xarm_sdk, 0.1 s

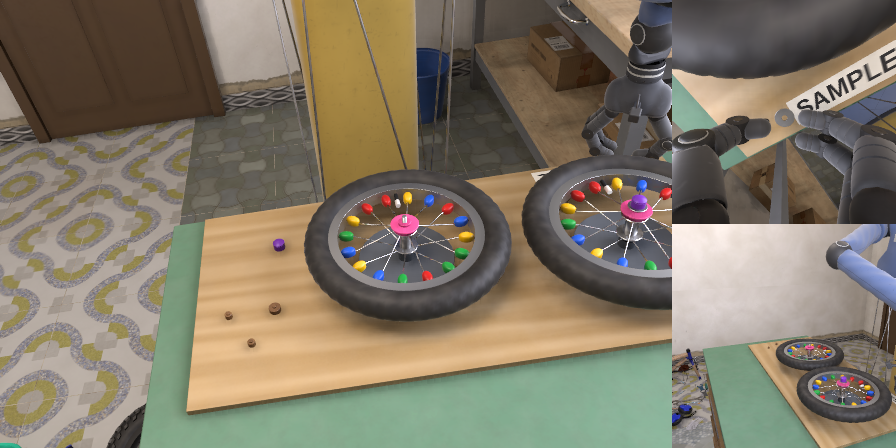R 533 373 39, 0 0 -100, -66 -75 0, 30, tips 0 -27 158, 15 26 161, -15 25 160. Camera 1359 -313 789, -74 9 -67, 22 97 -11
arm.set_servo_cartesian([533.1, 372.9, 39.1, -179.9, 0.1, -41.7])
arm.set_gripper_position(168)
arm.move_thumb(0.0, -27.0, 158.4)
arm.move_index(15.2, 25.8, 160.6)
arm.move_middle(-15.2, 25.4, 159.7)

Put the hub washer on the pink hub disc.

arm.set_servo_cartesian([533.5, 374.1, 29.2, -180.0, 0.1, -40.3])
arm.set_gripper_position(164)
arm.move_thumb(0.0, -26.4, 158.4)
arm.move_index(15.2, 25.7, 160.7)
arm.move_middle(-15.2, 26.2, 160.0)
